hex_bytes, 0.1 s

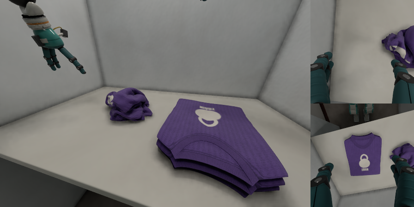R 151 -104 204, 0 100 1, -91 0 42, 126, tips 0 -75 146, 12 74 147, -12 74 147. L -385 52 481, 0 93 37, 96 10 -25, 126, tips 0 75 145, 12 -74 147, -12 -74 147. Base. Head 25 25. Camera 264, 0 42 91, 100 0 0

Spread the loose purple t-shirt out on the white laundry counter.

8008008008008008000008008008008008008008008008008318A38617987D487D000800800800800800800800800800800800800800800
